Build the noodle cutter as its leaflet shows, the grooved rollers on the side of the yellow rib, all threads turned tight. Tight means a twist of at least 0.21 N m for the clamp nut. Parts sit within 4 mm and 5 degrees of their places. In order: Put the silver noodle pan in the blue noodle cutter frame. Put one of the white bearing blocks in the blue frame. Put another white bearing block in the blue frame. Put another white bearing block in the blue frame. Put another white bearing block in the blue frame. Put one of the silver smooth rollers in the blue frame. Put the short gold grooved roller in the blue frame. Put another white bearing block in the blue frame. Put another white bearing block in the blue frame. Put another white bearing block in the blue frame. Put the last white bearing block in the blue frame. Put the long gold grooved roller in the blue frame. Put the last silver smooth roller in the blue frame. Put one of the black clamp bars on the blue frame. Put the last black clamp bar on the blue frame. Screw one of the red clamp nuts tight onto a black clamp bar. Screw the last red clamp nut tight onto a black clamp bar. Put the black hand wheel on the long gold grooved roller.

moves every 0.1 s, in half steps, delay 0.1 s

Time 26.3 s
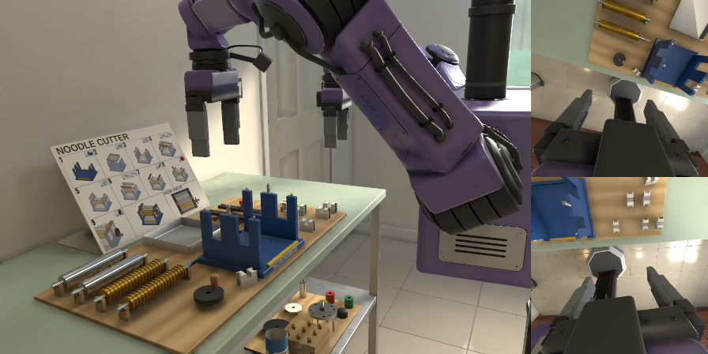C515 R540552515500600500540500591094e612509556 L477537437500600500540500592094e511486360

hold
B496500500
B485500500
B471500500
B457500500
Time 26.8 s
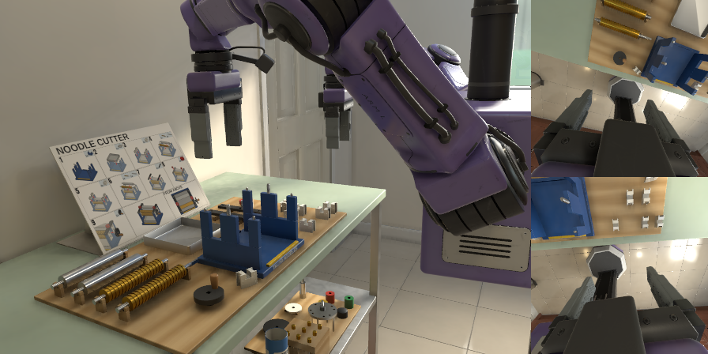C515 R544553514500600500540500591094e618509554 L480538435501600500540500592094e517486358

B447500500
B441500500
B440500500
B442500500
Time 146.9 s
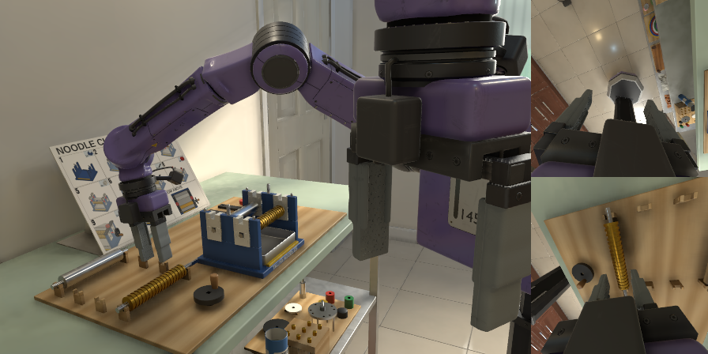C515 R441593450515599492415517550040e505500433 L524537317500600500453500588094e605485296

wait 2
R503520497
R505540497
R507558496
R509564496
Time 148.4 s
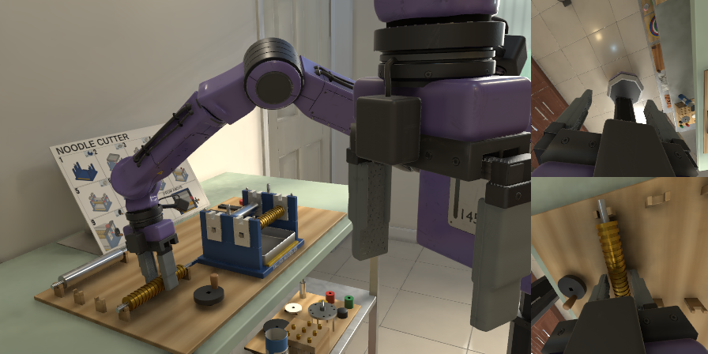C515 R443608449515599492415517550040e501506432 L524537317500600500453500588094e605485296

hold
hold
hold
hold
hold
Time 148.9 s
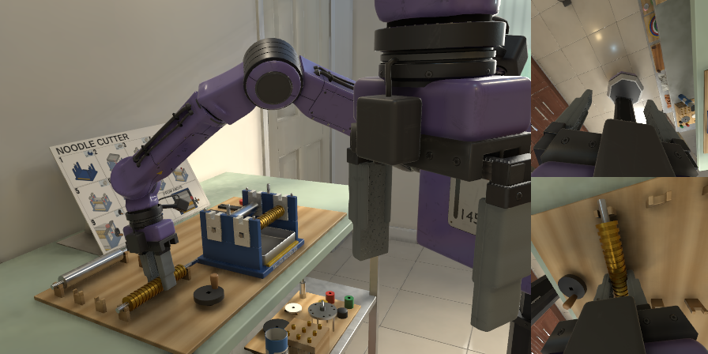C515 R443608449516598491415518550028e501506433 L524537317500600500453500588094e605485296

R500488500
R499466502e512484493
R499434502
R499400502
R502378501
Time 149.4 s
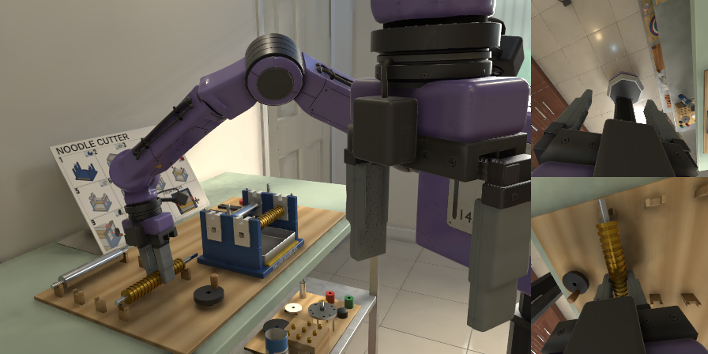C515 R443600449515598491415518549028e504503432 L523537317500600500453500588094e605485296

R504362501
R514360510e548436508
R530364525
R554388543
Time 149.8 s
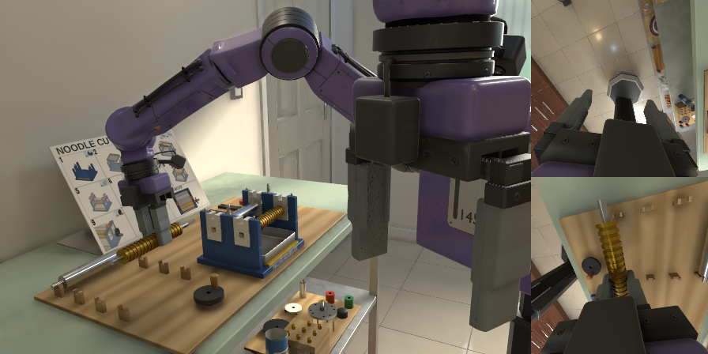C515 R445580450515598491415517549028e511492433 L523537317500600500453500588094e605486296

R580418563
R599450576e564440508
R611472586e562448508
R614488589e558456508
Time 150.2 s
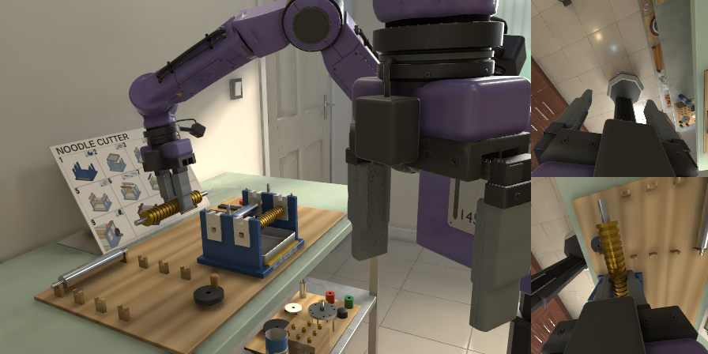C515 R458570461515598491415517549028e521483435 L524537317500600500453500588094e605485296

R616494590e555460512
R616498590e552464515
R616498588e549468518
R616504588e544472521
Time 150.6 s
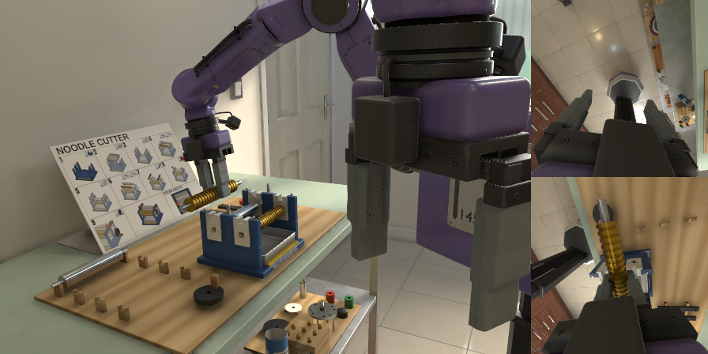C515 R476569475515598491415518549028e529477437 L523537317500600500453500588094e605485296

R616512588e528484512
R606522580e509494505
R589530567e496500505
R563534547e491502510
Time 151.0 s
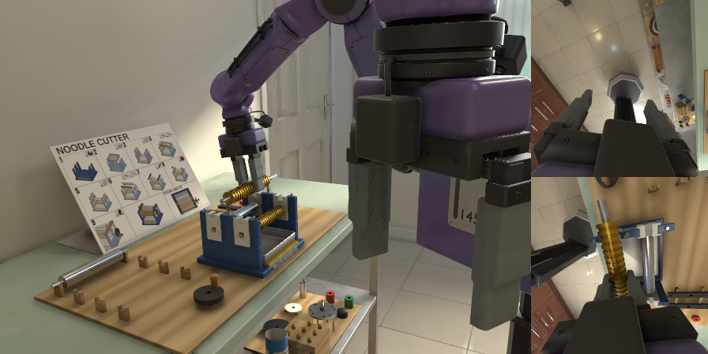C515 R492572487515598490415518549028e532475439 L524537317500600500453500588094e605485296

R538536528e487504511
R519530512
R507518504
R504508501
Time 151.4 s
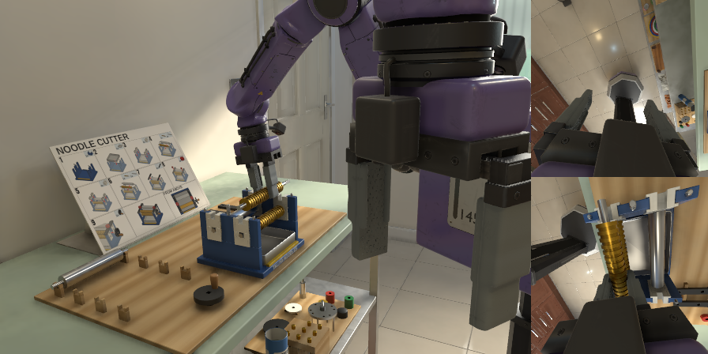C515 R497577491515598491415518549028e530475441 L523537317500600500453500588094e605485296

R502502499
hold
hold
hold
hold
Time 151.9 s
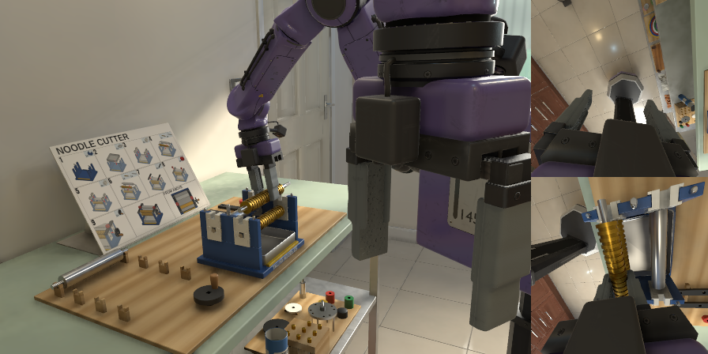C515 R497578491515598491415518549028e530476441 L524537317500600500453500588094e605485296

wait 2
R501498498499500502500
hold
R501502496499502502500
R501506496
R501510496
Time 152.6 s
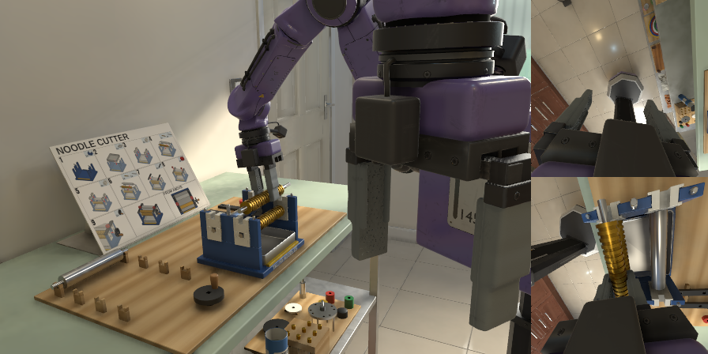C515 R497579490515598491415517550028e530475441 L524537317500600500453500588094e605485296

R501510498
R500512500
R500512500
R500512500
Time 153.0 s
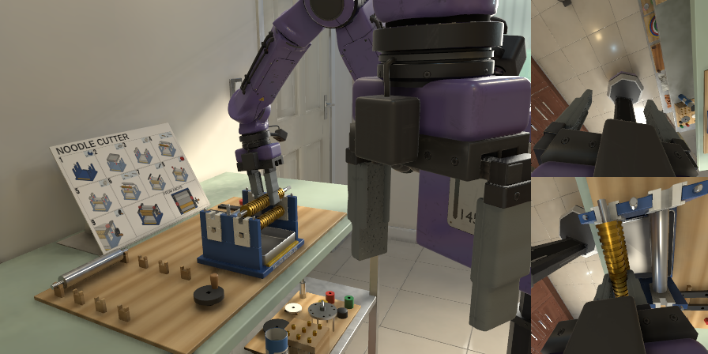C515 R497581490515598491415517550028e529476442 L524537317500600500453500588094e605485296

R501510498
R501510498
R501512498
R502510501
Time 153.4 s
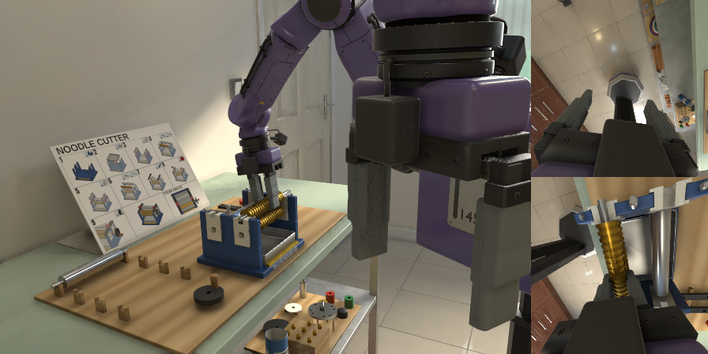C515 R497583490515599491415517550028e528476442 L524537317500600500453500588094e605485296

hold
hold
hold
R501502498499500502512
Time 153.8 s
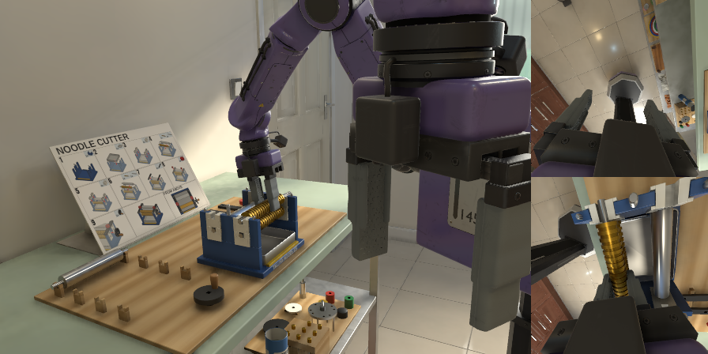C515 R497584490515599491415517550028e527477442 L524537317500600500453500588094e605485296

hold
R500498500
R500478500
R498454499e522492481
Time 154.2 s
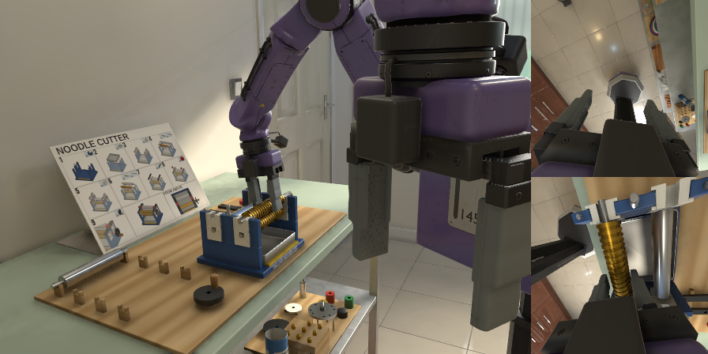C515 R497584490514599491415517550040e528476443 L524537317500600500453500588094e605485296

R482430497503500505500
R463420491506500508500
R426436483507500512500
R395462476508500515500e489510480
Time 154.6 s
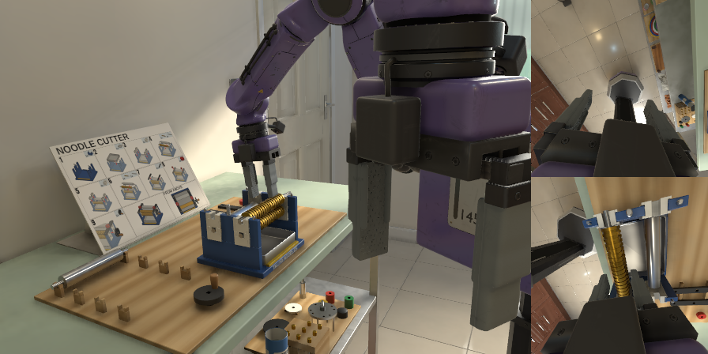C515 R492573489510599493415512551040e533475438 L524537317500600500453500588094e605485296

R371484469508500515500e467520486
R361496468508500515500e454528487
R358500465508500515500
R356504465508500517500
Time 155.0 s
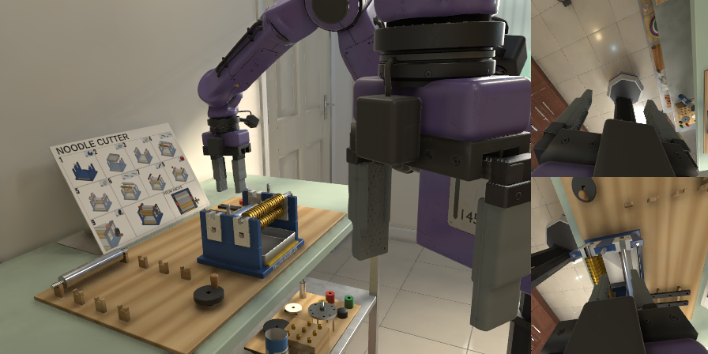C515 R471571485503600498414504551040e527478436 L523537317500600500453500588094e605485296

R356508465510500517500
R358514465510500517500e440548493
R358524465510500517500e436554492
R360534466510500517500e433562493
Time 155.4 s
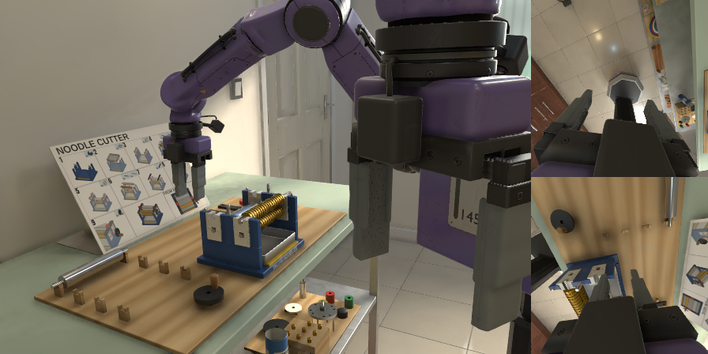C515 R452572480496600503414495551040e520483436 L524537317500600500453500588094e605485296

R362542466509500519500e434568498
R365550470507500519500e433576502
R365554470507500519500
R369558471508500517500
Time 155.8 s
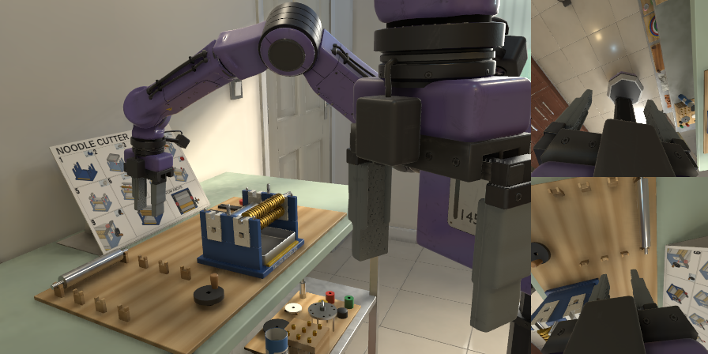C515 R428579475486599508415484550040e507497435 L524537317500600500453500588094e605485296

R375560472508500517500
R386562476508500515500
R415560486507500512500
R445556495
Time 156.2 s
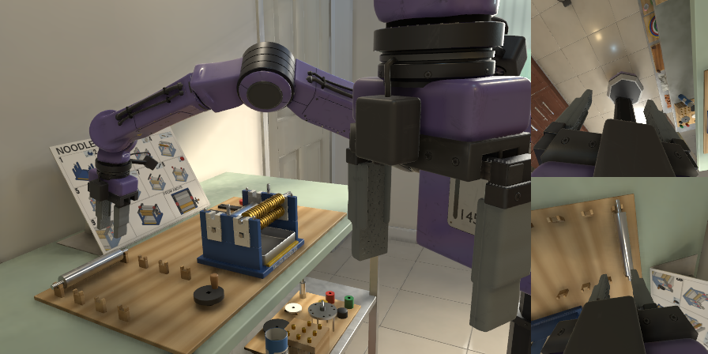C515 R410588471480597512416476549040e497511438 L523537317500600500453500588094e605485296

R472538502
hold
R496508501
hold
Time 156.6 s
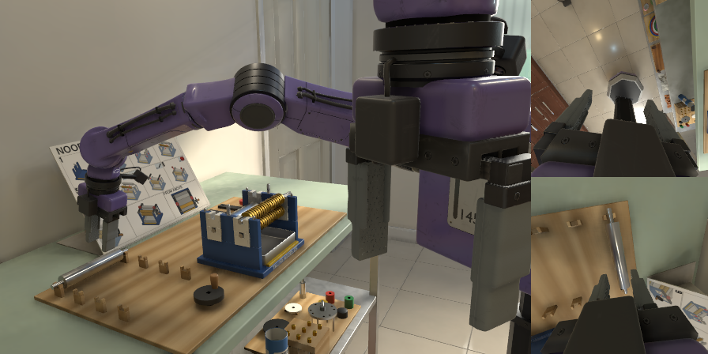C515 R406593471478597513417474549040e495516440 L524537317500600500453500588094e605485296

hold
R500500500
R499504502
R494520505
R489540509
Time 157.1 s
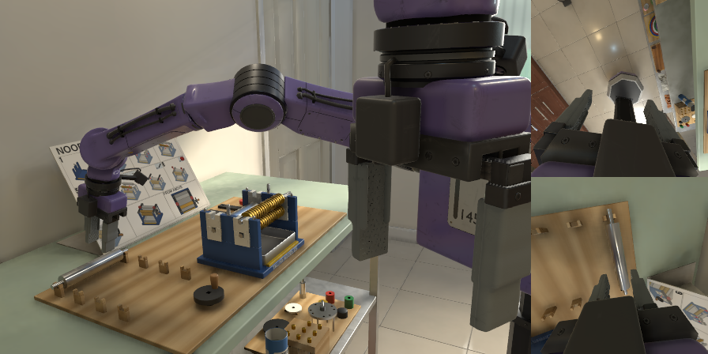C515 R406594471477597513417474549040e495517440 L524537317500600500453500588094e605485296

R485556510
R484564512
R485560510
R487552509
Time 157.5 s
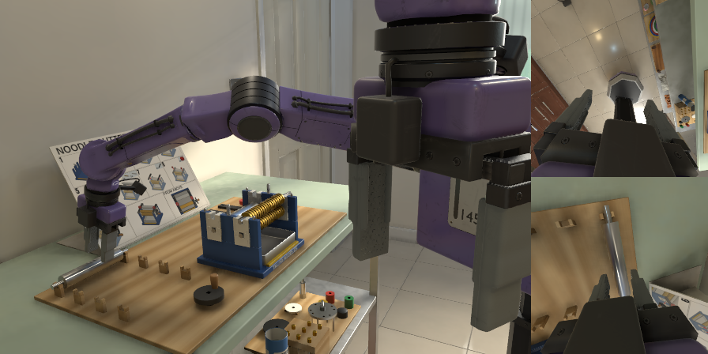C515 R404601472478597513417474549040e493522442 L524537317500600500453500588094e605485296

R492536506
hold
hold
hold
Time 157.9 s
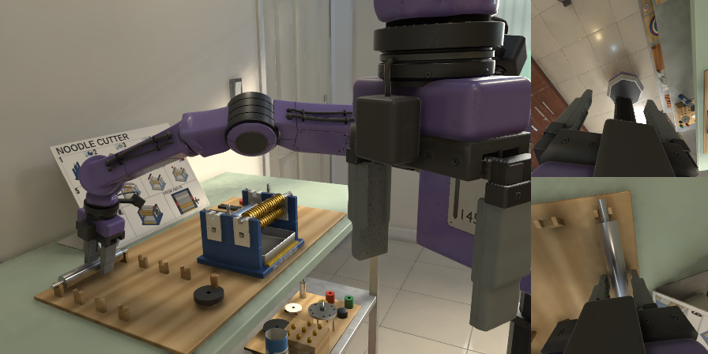C515 R402608473478597513417474549040e492528445 L524537317500600500453500588094e605485296

hold
R500498500500500500460
hold
hold
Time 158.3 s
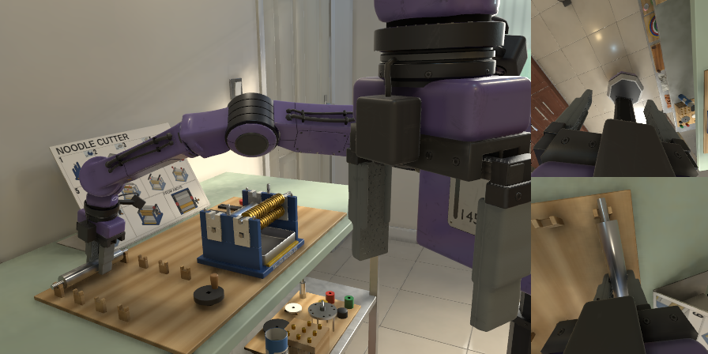C515 R402608473478597513417474549028e492528445 L524537317500600500453500588094e605485296

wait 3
R500494500e500502494
R504476501
R512452503500500500500
R537424511497500497500
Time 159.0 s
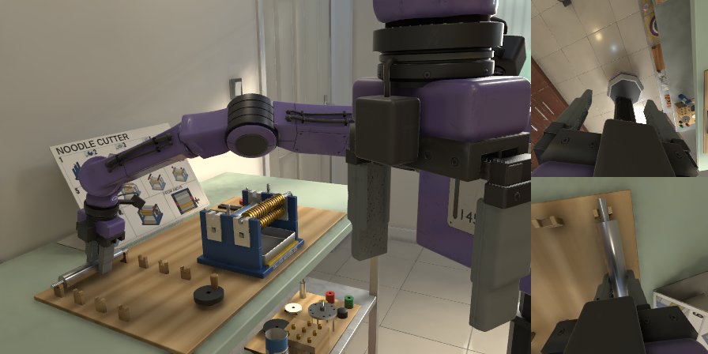C515 R403607473478597513417474549028e492527444 L523537317500600500453500588094e605486296

R565406521495500494500
R591398530494500492500
R608400535495500490500e552380479
R616404538495500488500
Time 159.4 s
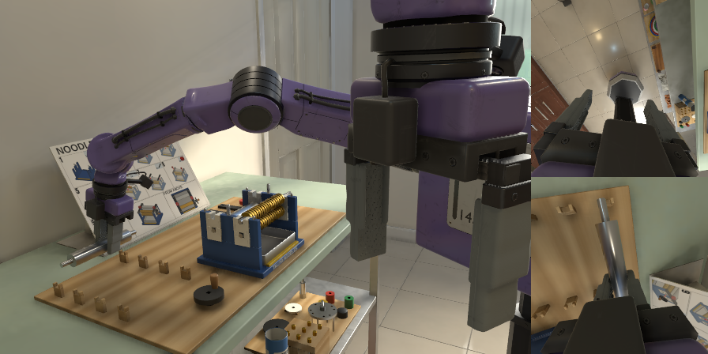C515 R412593477480597511416477550028e498510441 L523537317500600500453500588094e605485296

R622408539493500488500
R625416542493500488500
R631426544493500488500e566412500
R639442546493500488500e566424500
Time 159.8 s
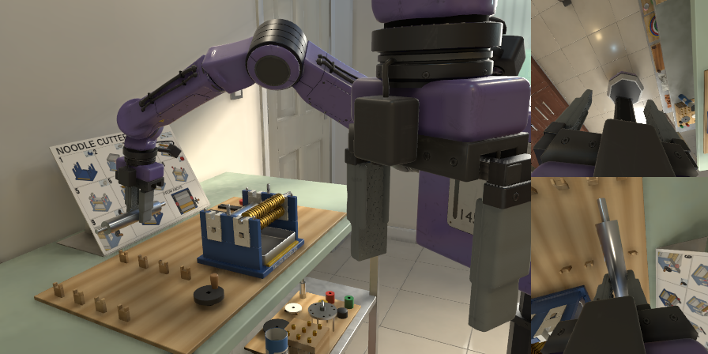C515 R430580483486599508415484550028e508494440 L523537317500600500453500588094e605485296

R642456547493500488500
R646474548493500488500
R646484548493500488500e557448510
R648492549493500488500e553456511
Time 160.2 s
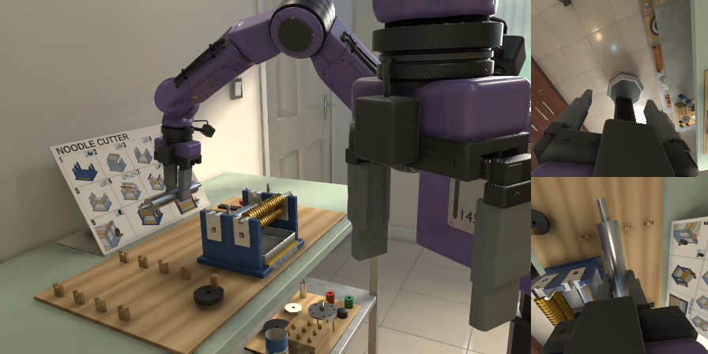C515 R452573490492600504414490550028e518483440 L523537317500600500453500588094e605485296

R644496548493500488500
R633504543493500488500
R613512535495500490500
R576520524
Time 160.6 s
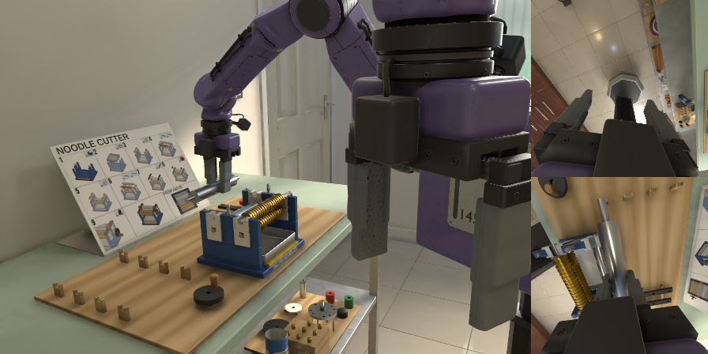C515 R474573497498600501414497551028e525478443 L524537317500600500453500588094e605485296

R542526512
R517524505
hold
hold
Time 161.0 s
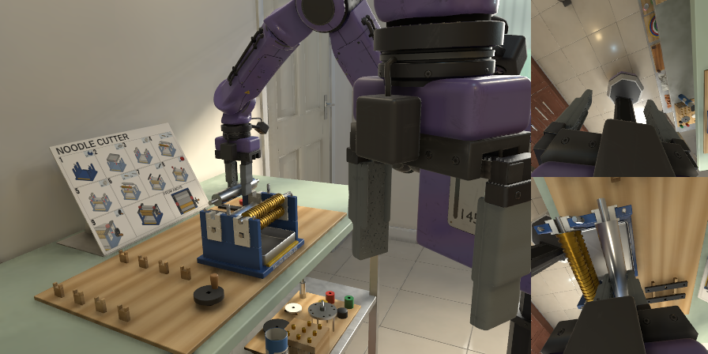C515 R481577500500600500414500551028e526477444 L524537317500600500453500588094e605485296

R502500499
hold
hold
hold
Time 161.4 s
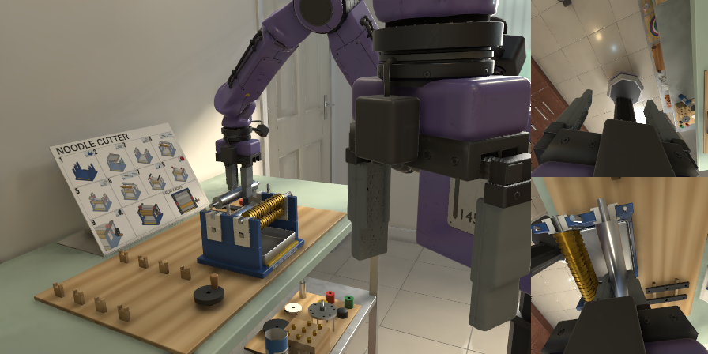C515 R481578500500600500414500551028e525477444 L524537317500600500453500588094e605485296

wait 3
R502498501
R502500501
R502504499498500499500
R502508499e494504500
R501510498
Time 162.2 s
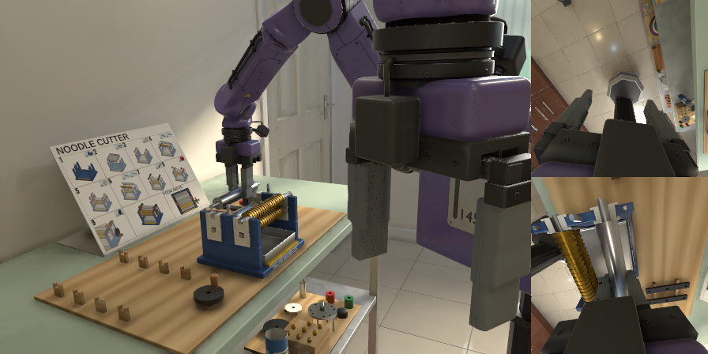C515 R481579500500600500414500551028e525478445 L524537317500600500453500588094e605485296

R500512500
R501512498499500502500
R501512498
R502512499
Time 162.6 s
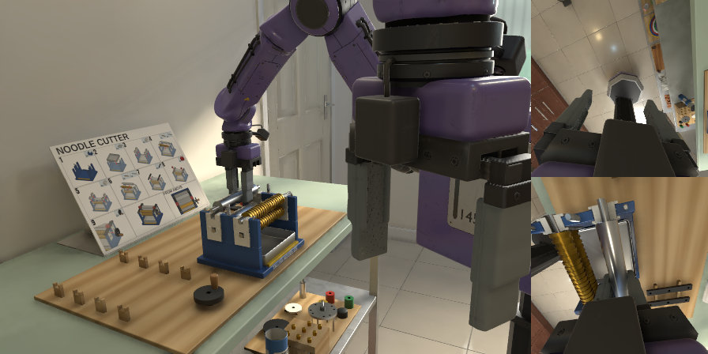C515 R481581500500600499414500551028e524479445 L523537317500600500453500588094e605485296

R502512501
R500512500
R500510500
R501506498
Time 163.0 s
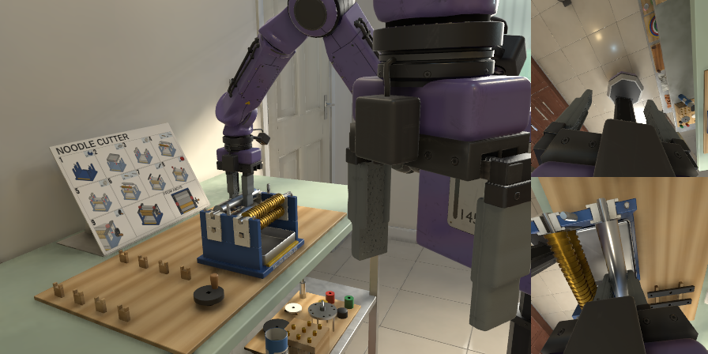C515 R481583500500600499414500551028e523479446 L524537317500600500453500588094e605485296

hold
hold
hold
hold
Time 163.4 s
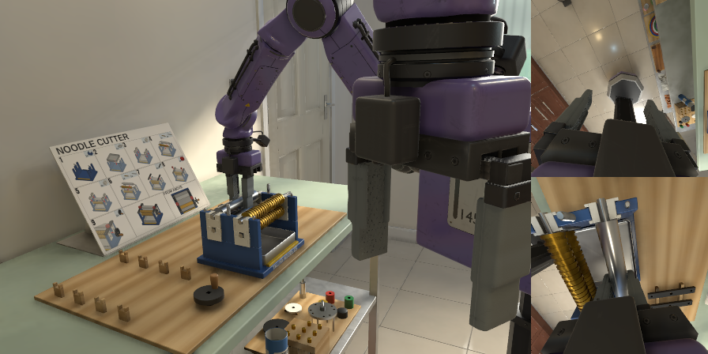C515 R481584499500600500414500551028e522479446 L524537317500600500453500588094e605485296

R500502500498500499510
hold
hold
hold
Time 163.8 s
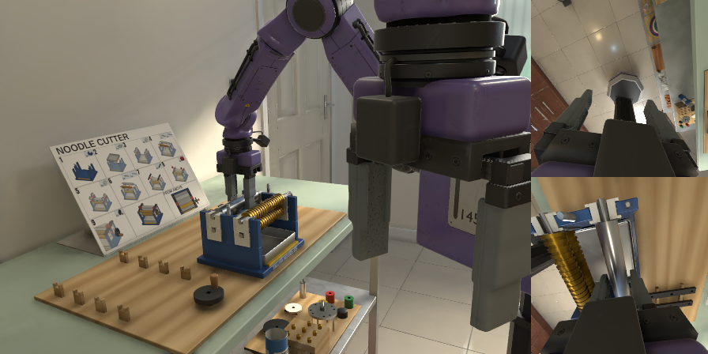C515 R481584499500600499414500550038e522479446 L524537317500600500453500588094e605485296

R500496500
R500478500500502500500
R501454502500508500500
R499430512500530500500e519490476
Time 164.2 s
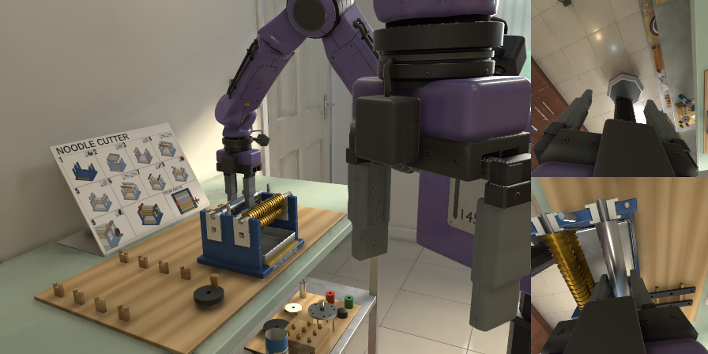C515 R481583500500600499414501551038e523479446 L524537317500600500453500588094e605485296

R494420527500554500500e510496480
R484436562500576500500e481512507
R474464597500590500500e455528541
R467492622501596498500e436542569
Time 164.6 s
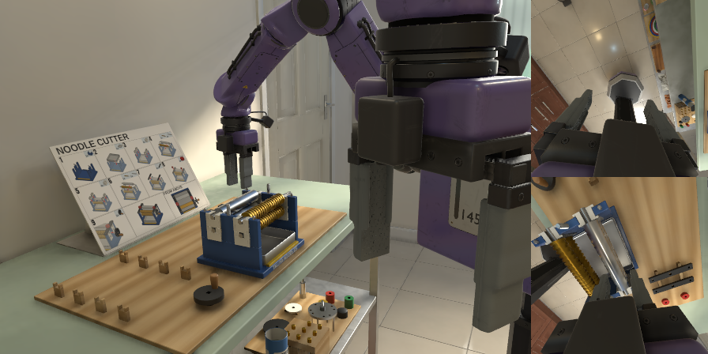C515 R479571507499600499437500578038e522479446 L524537317500600500453500588094e605485296

R466512632501598498500e432552584
R466528632501600498500e434560591
R468542626500600500500e439570595
R470558618502600501500e446578595
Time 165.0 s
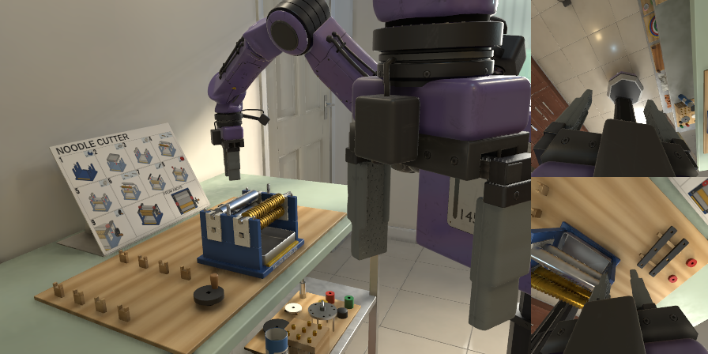C515 R474573525501600499479501598038e514485456 L524537317500600500453500588094e605485296

R471574615502598501500e452586594
R473584607502592501500e459590590
R477588593502584501500
R485580566502560501500
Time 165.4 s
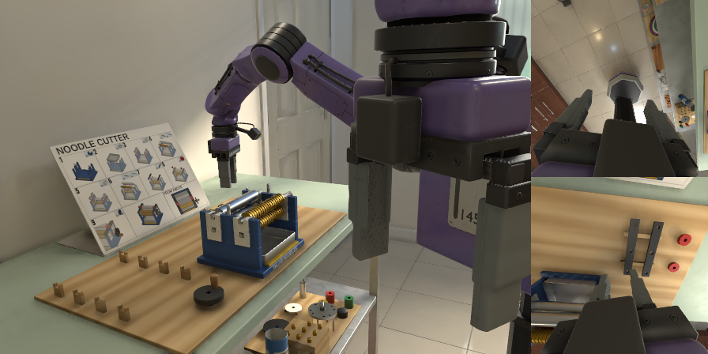C515 R470586544501600499536501593038e505502474 L524537317500600500453500588094e605485296

R491568539501536502500
R495544517
R498524506
hold
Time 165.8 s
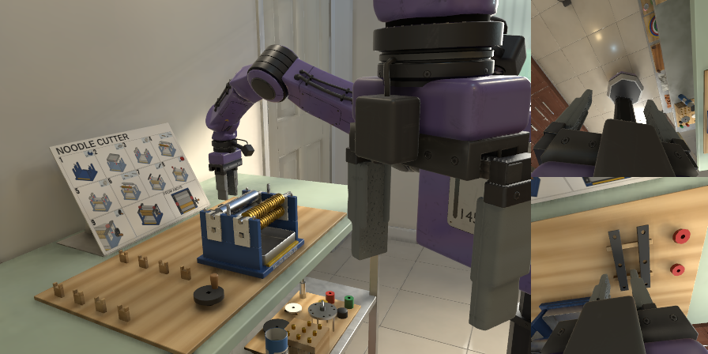C515 R468595549500600499550501587038e503508480 L524537317500600500453500588094e605485296

R502504501500502500500
hold
hold
hold
R500518500
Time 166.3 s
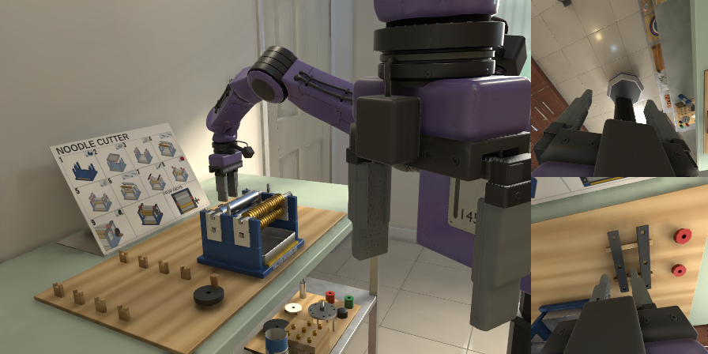C515 R468595549500600499551501586038e503509480 L524537317500600500453500588094e605485296

R502538501502500501500
R501556502
R502562501502502501500
R501560502
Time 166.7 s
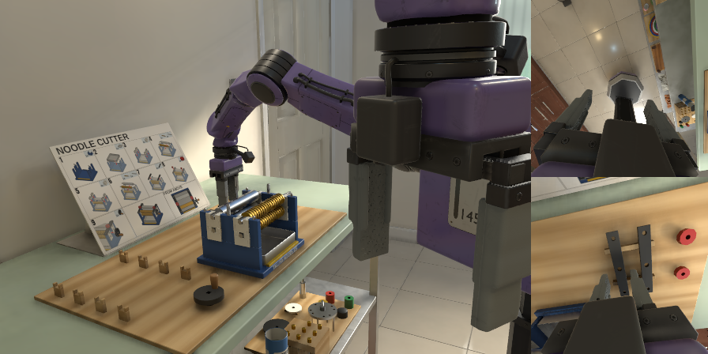C515 R469600549500600500551500586038e503511481 L524537317500600500453500588094e605485296

R500552500
R500534500500500500500
hold
hold
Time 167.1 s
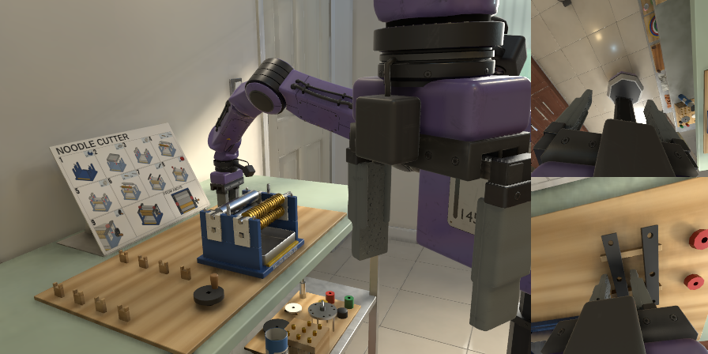C515 R469609550500600500551500586038e502515483 L524537317500600500453500588094e605485296

hold
hold
R500500500500500500462
hold
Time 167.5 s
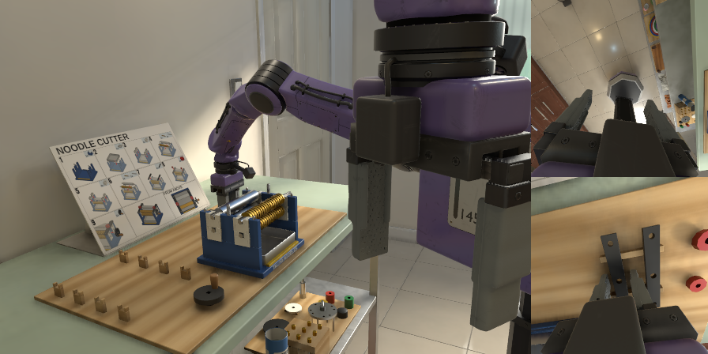C515 R469609550500600500551500586037e502515483 L524537317500600500453500588094e605485296

hold
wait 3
R501496498
R501478498e499490487
R500452494e502476480
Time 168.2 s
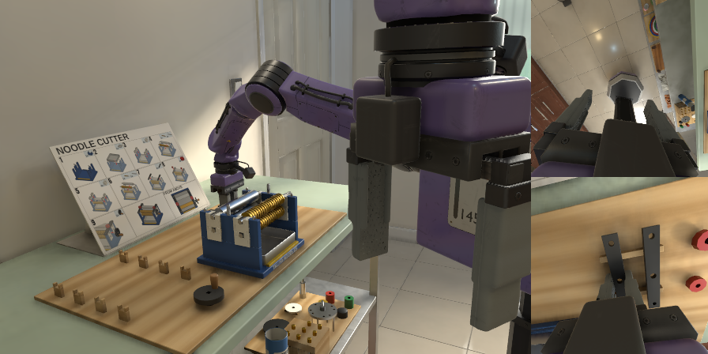C515 R469609550500600500551500586021e502515482 L524537317500600500453500588094e605485296

R501420482e504456464
R504396470
R506380456
R507372446
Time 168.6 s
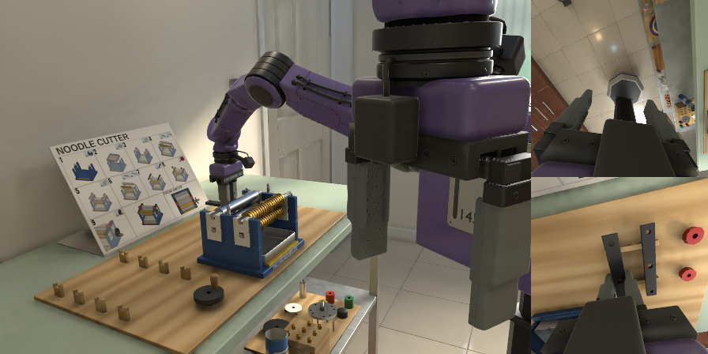C515 R469597547500600500551500586021e503507476 L524537317500600500453500588094e605485296

R509374434
R509380424e528426417
R513398406e530434404
R513416389e533442393
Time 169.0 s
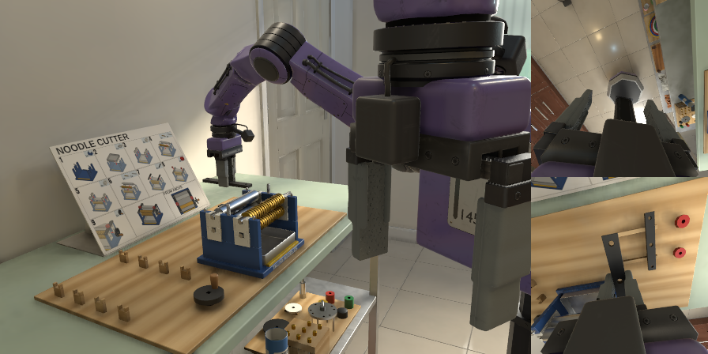C515 R470578537499600501551500586021e507494463 L524537317500600500453500588094e605485296

R514442373e535452385
R515464363e538462382
R516484357e540472382
R517494355e546478384
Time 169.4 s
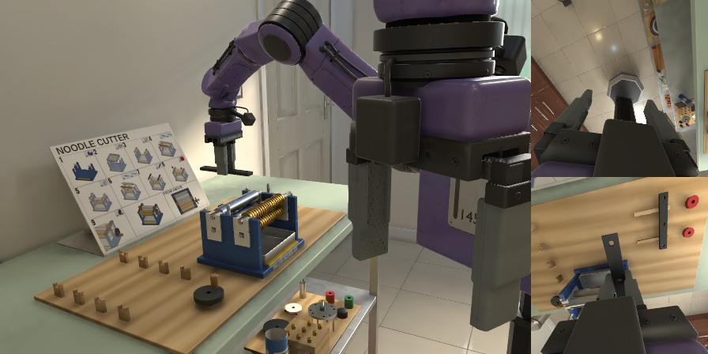C515 R471569517499600501551500586021e513488445 L524537317500600500453500588094e605485296

R517500355e551486388
R517500355e556490391
R517502355499498498500e561496395
R516502357
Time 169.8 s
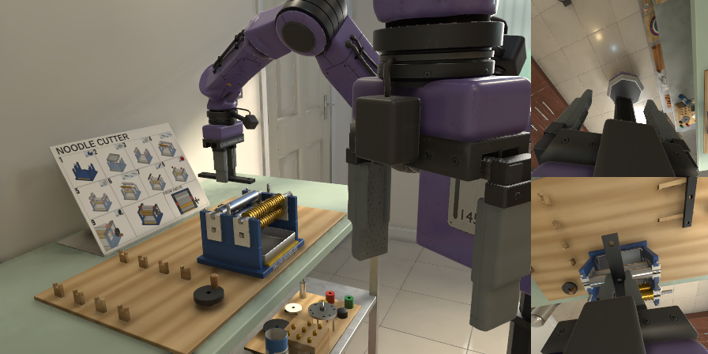C515 R474568495499600501551500586021e521486427 L524537317500600500453500588094e605485296

R515510375e564492429
R512516399e559484461
R509526434e539482488
R504528466e519486506
